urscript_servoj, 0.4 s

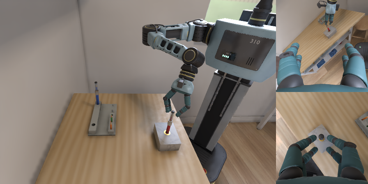R joints 82 41 -89 118 -123 77 -22, 495 -83 157, 46 10 -88, 21 -98 0, 25, tips 19 -21 131, 19 20 131, -19 20 131, -19 -20 131. L joints 10 42 27 131 -85 96 -143, 407 238 319, 42 -70 -57, -88 -19 -43, 112, tips 19 66 131, 19 -66 131, -19 -66 131, -19 66 131. Torso joints 661. Base. Camera 957 97 551, -64 -52 -56, -67 74 8
servoj([1.4397, 0.7203, -1.5580, 2.0584, -2.1490, 1.3472, -0.3880]) # right
rq_move(197) # right
set_thumb([0.019, -0.021, 0.131]) # right
set_index([0.019, 0.020, 0.131]) # right
set_middle([-0.019, 0.020, 0.131]) # right
set_ring([-0.019, -0.020, 0.131]) # right
servoj([0.1808, 0.7323, 0.4656, 2.2890, -1.4773, 1.6798, -2.4932]) # left
rq_move(0) # left
set_thumb([0.019, 0.066, 0.131]) # left
set_index([0.019, -0.066, 0.131]) # left
set_middle([-0.019, -0.066, 0.131]) # left
set_ring([-0.019, 0.066, 0.131]) # left
set_torso([0.661])
set_base([0.000, 0.000, 0.0000])

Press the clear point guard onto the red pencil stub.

servoj([1.4916, 0.7980, -1.5037, 2.2370, -2.0756, 1.4461, -0.3270]) # right
rq_move(154) # right
set_thumb([0.019, -0.031, 0.131]) # right
set_index([0.019, 0.030, 0.131]) # right
set_middle([-0.019, 0.030, 0.131]) # right
set_ring([-0.019, -0.030, 0.131]) # right
set_base([0.000, 0.000, 0.0002])
